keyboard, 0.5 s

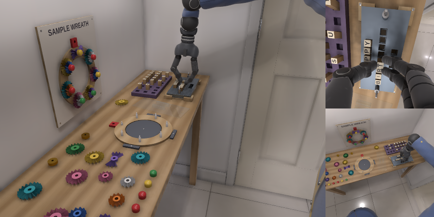R 102 418 1154, -6 100 -1, 97 5 -25, 8, tips 0 -17 176, 15 14 177, -15 14 178. Base. Camera 478, 0 45 89, 100 0 0

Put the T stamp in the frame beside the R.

> s1 i1 l2 z6 thumb 0 -7 2 index 0 5 1 middle 0 7 2
